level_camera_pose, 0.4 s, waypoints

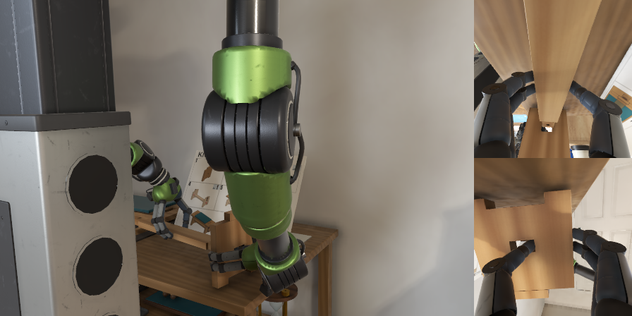R -35 352 892, -71 25 66, -68 0 -73, 50, tips 0 -33 145, 12 34 146, -12 34 146. L -180 354 1092, 22 95 -21, 68 0 73, 43, tips 0 30 144, 12 -31 146, -12 -31 146. Base. Camera 1169, 0 14 99, 100 2 0
R491588473429525566432500427050t500500500i500500500m500500500 L455589523522595479568500573043t500500500i500500500m500500500 B500500500

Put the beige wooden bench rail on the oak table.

R491590473429524566432500427035t500518496i500484496m500484497 L457588521521595478569501572028t500468488i500530489m500530490
